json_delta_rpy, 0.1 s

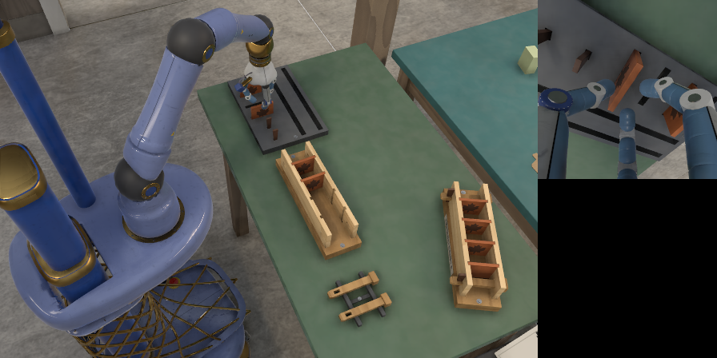R 508 147 81, 0 0 -100, 26 97 0, 31, tips 0 -23 147, 20 12 147, -20 12 146. Base. Camera -102 -747 1153, 34 48 -81, 81 -59 -1

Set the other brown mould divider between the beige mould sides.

{"arm": {"position": {"x": -0.3, "y": -0.6, "z": -5.2}, "grip": 0.21}}
